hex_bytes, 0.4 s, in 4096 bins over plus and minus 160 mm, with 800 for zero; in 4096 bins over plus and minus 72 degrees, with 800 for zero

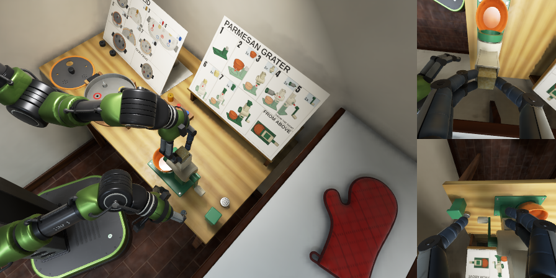R -28 816 170, 32 91 26, -75 8 66, 65, tips 0 -42 146, 12 40 146, -12 40 147. L -7 708 299, 20 95 -24, 70 3 71, 25, tips 0 21 145, 12 -21 146, -12 -21 146. Camera 961, 9 90 43, 100 -10 0

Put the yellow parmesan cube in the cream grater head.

7144B790F80080080072E8007F380080081B8008008118008018097B6800800800C128008A682680075E825800769821
